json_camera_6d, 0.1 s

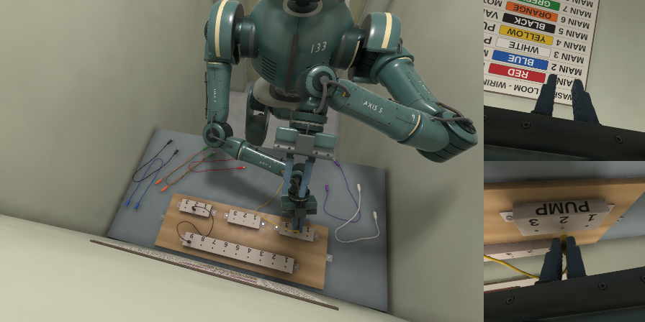R 193 235 803, 6 92 38, 100 -5 -5, 8. L 106 57 471, -15 97 17, 97 18 -17, 22. Base. Camera 906, -6 -43 -90
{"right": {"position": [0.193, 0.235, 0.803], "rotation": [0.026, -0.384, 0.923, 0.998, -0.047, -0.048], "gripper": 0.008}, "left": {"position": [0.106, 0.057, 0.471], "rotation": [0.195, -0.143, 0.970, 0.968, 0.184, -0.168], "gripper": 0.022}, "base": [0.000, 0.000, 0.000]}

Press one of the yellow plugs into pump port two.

{"right": {"position": [0.193, 0.238, 0.805], "rotation": [0.025, -0.384, 0.923, 0.998, -0.048, -0.047], "gripper": 0.000}, "left": {"position": [0.106, 0.057, 0.471], "rotation": [0.195, -0.143, 0.970, 0.968, 0.184, -0.168], "gripper": 0.022}, "base": [0.000, 0.000, 0.000]}
